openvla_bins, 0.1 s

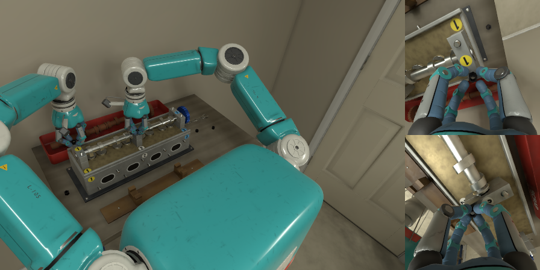R -221 -17 864, -12 76 64, 59 -46 66, 9, tips 0 -11 123, 11 0 122, 0 11 123, -11 0 123. L -399 16 788, -13 76 64, -45 53 -72, 21, tips 0 17 123, 17 0 123, 0 -17 123, -17 0 123. Base. Camera 732, 12 -76 -64

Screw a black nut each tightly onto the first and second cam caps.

128 128 128 128 127 127 0 128 124 130 133 128 131 128 134 132 123 128 131 128 128 128 128 128 128 24 128 126 128 126 128 128 128 130 128 130 128 128 128 128 128
